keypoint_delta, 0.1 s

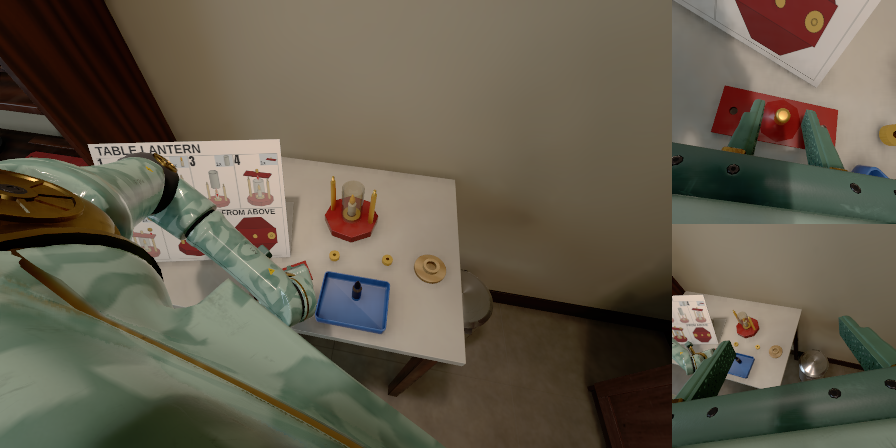R 367 40 81, -11 50 86, 97 -11 20, 110. L -134 643 331, -27 73 62, 92 0 39, 41. Base. Head 37 53. Camera 1488, 0 80 60, 100 0 0

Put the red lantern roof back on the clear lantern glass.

R500500500 L498511505500501499500501499
